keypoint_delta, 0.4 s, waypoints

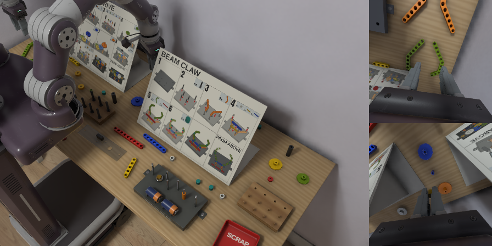R -110 896 996, 5 100 -7, -49 8 87, 10. L -675 896 1230, 0 100 -1, -77 1 63, 45. Base. Camera 1029, 0 78 63, 100 0 0

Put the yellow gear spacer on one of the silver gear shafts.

R458484449496500511502499491 L501499500498501498498501498 B500501500
